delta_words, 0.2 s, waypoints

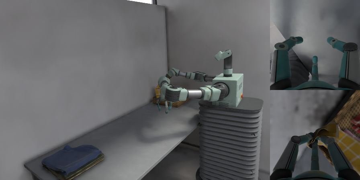R 250 508 2233, -58 68 46, 53 74 -42, 0, tips 0 -11 148, 4 4 148, -6 3 148. L 202 555 1517, 0 100 0, -90 0 45, 76, tips 0 46 147, 40 -23 147, -41 -23 147. Base. Camera 1492, -2 24 97, 100 8 0

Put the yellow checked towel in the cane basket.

R right 5 up 1 near 6 tipaway 0 open 55t500536473i460475454m540477455 L right 0t500500500i500500500m500500500
